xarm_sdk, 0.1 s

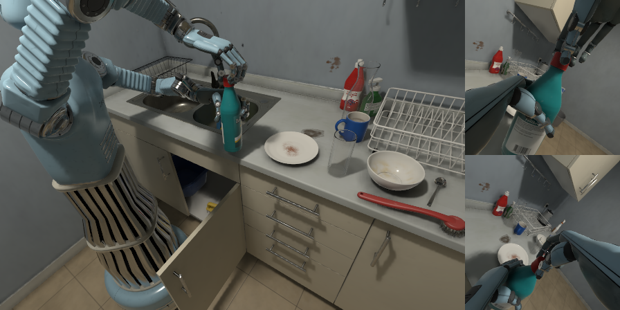R 532 -23 1165, -1 -2 -100, 92 -39 0, 28, tips 14 69 126, 26 113 127, 7 114 128, -11 106 123, -28 108 106. L 528 -39 1039, -5 -90 -42, -99 9 -7, 67, tips 15 -43 128, 24 -126 128, 6 -127 128, -12 -129 123, -27 -129 107. Camera 448 -744 1450, 8 77 -63, 98 -17 -8
right.set_servo_cartesian([532.4, -23.2, 1165.0, -179.8, 1.1, 67.3])
right.set_gripper_position(222)
right.move_thumb(13.9, 69.0, 126.3)
right.move_index(26.0, 113.1, 127.4)
right.move_middle(6.6, 114.3, 127.6)
right.move_ring(-10.9, 105.6, 122.7)
right.move_little(-27.8, 107.7, 106.3)
left.set_servo_cartesian([528.0, -38.7, 1039.0, -170.8, -64.7, -103.3])
left.set_gripper_position(530)
left.move_thumb(15.2, -42.7, 127.9)
left.move_index(24.4, -125.8, 128.2)
left.move_middle(6.0, -127.4, 128.5)
left.move_ring(-12.2, -129.3, 122.8)
left.move_little(-26.9, -129.4, 107.1)

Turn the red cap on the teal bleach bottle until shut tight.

right.set_servo_cartesian([530.7, -22.1, 1165.7, -179.5, 1.5, 59.2])
right.set_gripper_position(108)
right.move_thumb(17.4, 88.2, 121.8)
right.move_index(23.4, 95.4, 123.5)
right.move_middle(6.3, 100.9, 124.4)
right.move_ring(-11.0, 105.2, 122.7)
right.move_little(-27.7, 107.4, 106.3)
left.set_servo_cartesian([527.9, -37.6, 1040.5, -169.9, -64.5, -104.1])
left.set_gripper_position(410)
left.move_thumb(15.8, -56.3, 129.0)
left.move_index(24.1, -112.8, 127.6)
left.move_middle(6.1, -120.4, 127.7)
left.move_ring(-12.3, -126.2, 122.4)
left.move_little(-26.0, -128.1, 107.3)
